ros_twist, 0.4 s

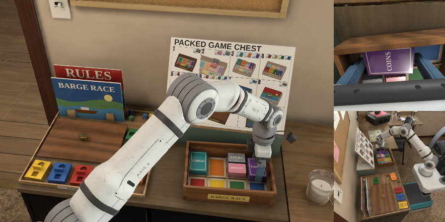R 508 -453 39, -5 0 -100, -100 -5 5, 96. Base. Camera -395 -282 1007, 76 12 -64, 15 -99 0

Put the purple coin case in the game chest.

twist: {linear: {x: -0.009, y: 0.001, z: 0.010}, angular: {x: 0.03, y: -0.53, z: 0.00}}
gripper: {position: 0.096}
cmd_vel: {linear: {x: 0.000, y: 0.000}, angular: {z: 0.000}}
